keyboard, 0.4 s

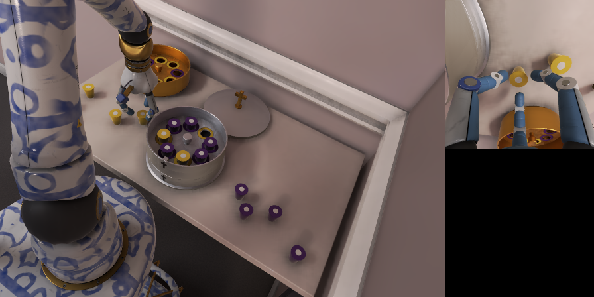R -140 615 623, 0 100 1, -70 0 71, 43, tips 0 -30 146, 25 15 147, -26 15 146. Base. Camera 664, 11 77 63, 99 -14 0

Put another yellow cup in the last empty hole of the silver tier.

> d1 f9 x14 thumb 0 6 0 index -5 -3 0 middle 9 -5 0
